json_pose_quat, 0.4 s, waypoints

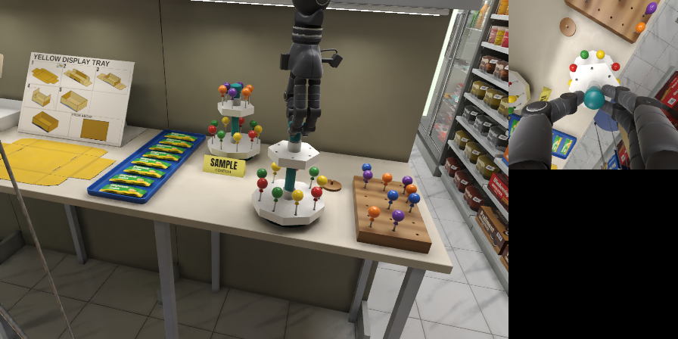R 307 -677 208, 0 0 -100, -100 0 0, 26, tips 0 -25 176, 15 23 178, -15 23 178. Base. Camera -384 -432 464, 87 -19 -46, -19 -98 5
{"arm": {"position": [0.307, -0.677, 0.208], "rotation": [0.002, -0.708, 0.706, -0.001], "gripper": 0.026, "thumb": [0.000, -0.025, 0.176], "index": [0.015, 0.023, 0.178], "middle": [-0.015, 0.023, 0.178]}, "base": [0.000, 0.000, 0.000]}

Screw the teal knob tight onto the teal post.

{"arm": {"position": [0.307, -0.680, 0.207], "rotation": [0.001, -0.389, 0.921, -0.001], "gripper": 0.011, "thumb": [0.000, -0.013, 0.172], "index": [0.015, 0.013, 0.175], "middle": [-0.015, 0.013, 0.175]}}
